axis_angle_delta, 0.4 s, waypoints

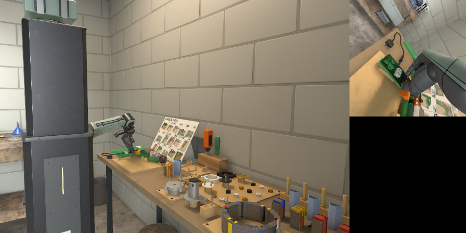R 263 -489 66, 3 -38 -92, 100 -5 5, 10, tips 20 35 148, 21 75 150, 8 54 76, -14 52 68. Base. Camera -1209 154 431, 83 -56 -9, -56 -83 1

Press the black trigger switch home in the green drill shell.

position: -0.1 0.3 -0.6; rotation: -1.00 0.03 0.00 5.5; gripper: 0.0; thumb: 0.1 1.9 -0.6; index: 0.3 -1.7 -0.6; middle: 0.0 -0.1 0.1; ring: 0.0 0.0 0.0
base: 0.0 0.0 0.0
